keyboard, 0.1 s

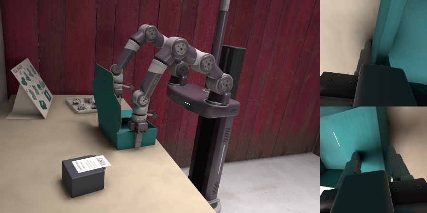R -192 464 1284, 8 96 -27, -48 27 84, 55. L -50 531 1057, 0 100 0, -50 0 87, 13. Base. Camera 551, 3 30 95, 99 -11 0

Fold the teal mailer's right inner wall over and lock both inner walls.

R> x1 L> a1 z10
